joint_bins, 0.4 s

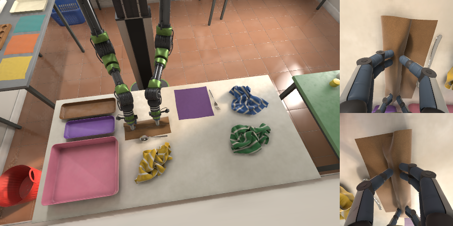R joints -17 16 66 -16 -44 -155, 603 -85 46, 0 0 -100, -100 1 0, 12, tips 0 -15 146, 12 14 147, -12 14 146. L joints -18 14 68 -18 -45 -153, 595 77 46, 1 1 -100, 100 0 1, 12, tips 0 15 145, 12 -14 146, -12 -15 146. Torso joints 765. Base. Camera 1044 117 1057, -44 5 -90, 13 99 -1

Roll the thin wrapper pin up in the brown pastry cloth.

129 133 120 128 131 127 24 128 128 128 128 128 128 128 128 129 129 133 121 128 130 128 25 128 128 128 128 128 129 128 128 128 128 128 128 128
